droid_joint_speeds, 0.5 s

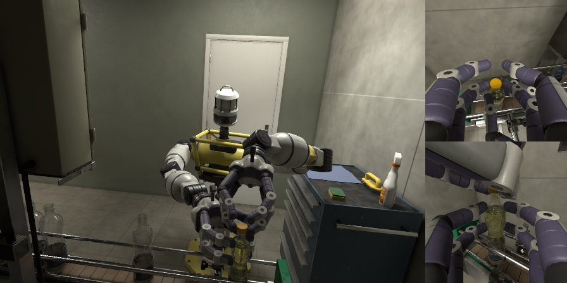R joints 89 -16 -62 35 -116 14 -90, 1081 376 170, 68 73 -2, 73 -68 0, 35, tips 30 -32 233, 29 29 233, -29 31 233, -29 -33 233. L joints 119 36 -96 75 -120 61 -38, 1089 383 268, 89 9 -44, 9 -100 -1, 24, tips 29 25 235, 29 -25 235, -29 -27 236, -29 27 236. Torso joints 366. Camera 1649 486 632, -91 -33 -25, -36 93 6

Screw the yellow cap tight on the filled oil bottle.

[0.00, 0.00, 0.00, 0.00, -0.01, 0.00, 0.01, 0.90, 0.000, 0.000, 0.000, 0.000, 0.002, 0.000, 0.000, 0.000, 0.000, 0.000, -0.002, -0.002, -0.20, 0.16, 0.32, -0.30, 1.11, -0.32, -1.62, 0.88, 0.000, 0.000, 0.000, 0.000, 0.000, 0.000, 0.000, 0.005, -0.002, 0.000, -0.002, -0.002, 0.000]
